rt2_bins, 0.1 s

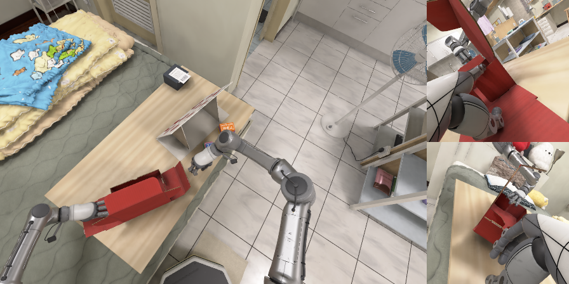R 639 -296 197, -5 17 -98, 3 99 17, 24, tips 15 30 134, 26 71 135, 7 71 135, -11 43 71. L 657 172 111, -10 -37 -92, 19 90 -39, 84, tips 22 -67 121, 36 -163 92, 6 -170 105, -23 -163 96. Base. Camera 397 -134 1140, 33 -28 -90, -45 -88 11

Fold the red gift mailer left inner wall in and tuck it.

0 127 138 117 134 127 128 196 128 128 128 128 128 128 128 128 128 128 128 128 128 128 128 128 128 128 35 127 131 129 128 128 128 128 128 128 128 128 128 128 128 128
